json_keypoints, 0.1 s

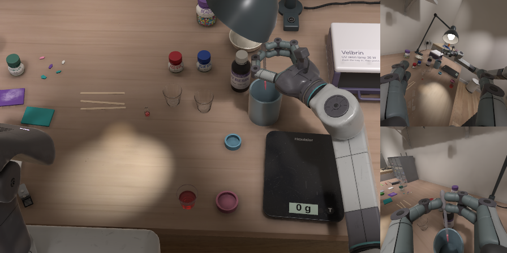R 698 -330 961, 78 61 -12, 62 -79 0, 2, tips 0 -10 129, 12 9 130, -12 9 131. L 520 195 1072, 33 -94 -7, -87 -33 35, 126, tips 0 75 145, 12 -74 147, -12 -74 147. Camera -201 -257 1956, 57 6 -82, 6 -100 -3
{"right": {"points": [604.5, -403.5, 976.0, 691.5, -321.4, 961.3, 705.2, -338.9, 961.3], "thumb": [0.0, -10.3, 129.1], "index": [11.5, 8.9, 130.2], "middle": [-11.5, 9.2, 130.5]}, "left": {"points": [480.1, 308.0, 1080.2, 455.8, 170.7, 1097.2, 583.6, 219.4, 1045.8], "thumb": [0.0, 75.2, 145.4], "index": [11.5, -74.1, 146.5], "middle": [-11.5, -74.1, 146.5]}}

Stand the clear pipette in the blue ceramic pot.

{"right": {"points": [615.0, -397.5, 957.4, 700.8, -317.7, 929.5, 713.1, -333.5, 929.4], "thumb": [0.0, -2.5, 124.3], "index": [11.5, 3.0, 127.3], "middle": [-11.5, 2.4, 126.8]}, "left": {"points": [479.3, 307.9, 1080.6, 455.1, 170.6, 1097.5, 582.8, 219.4, 1046.2]}}
